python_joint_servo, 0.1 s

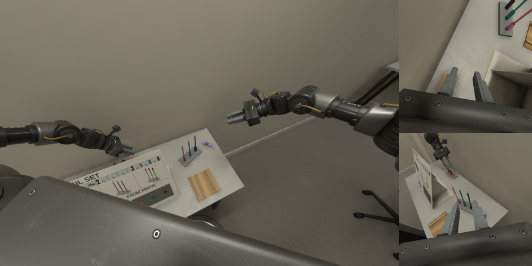R joints 86 27 -102 83 -27 35 -118, 579 -12 327, -12 85 -52, 99 15 1, 26. L joints 74 84 -115 106 -25 5 -112, 397 476 138, 33 -39 -86, -63 -77 10, 32. Torso joints 832. Base. Head 14 52. Camera 123 19 771, 60 15 -78, 25 -97 0
right.servo_j([1.509, 0.478, -1.772, 1.442, -0.467, 0.606, -2.051])
right.gripper.move(0.026)
left.servo_j([1.299, 1.472, -2.015, 1.848, -0.429, 0.085, -1.951])
left.gripper.move(0.032)
torso.move(0.832)
base.move(0.000, 0.000, 0.000)
head.move(0.250, 0.901)

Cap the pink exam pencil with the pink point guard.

right.servo_j([1.509, 0.478, -1.772, 1.442, -0.467, 0.607, -2.051])
left.servo_j([1.241, 1.449, -2.035, 1.801, -0.378, -0.027, -1.920])
